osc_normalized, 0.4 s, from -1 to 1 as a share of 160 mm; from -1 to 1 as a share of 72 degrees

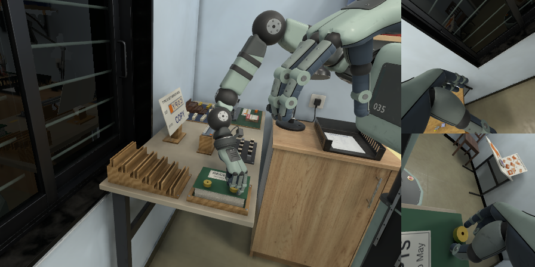R 438 -110 888, 1 0 -100, -35 94 0, 21, tips 13 16 104, 12 63 105, 5 36 62, -9 34 55. L 493 242 1245, 0 0 -100, -100 0 0, 81, tips 13 10 103, 18 -89 104, 3 -89 105, -11 -90 102. Base. Camera 661 472 1315, -17 -90 -40, -99 15 8

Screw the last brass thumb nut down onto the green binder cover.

[-0.004, 0.006, 0.000, -0.003, -0.002, 0.707, 0.64, 0.000, 0.033, 0.000, 0.001, -0.031, 0.000, 0.000, 0.000, 0.000, 0.000, 0.000, 0.000, 0.001, 0.003, -0.001, 0.000, 0.000, 0.000, -1.00, 0.000, 0.000, 0.000, 0.000, 0.000, 0.000, 0.000, 0.000, 0.000, 0.000, 0.000, 0.000, 0.000, 0.000, 0.000]
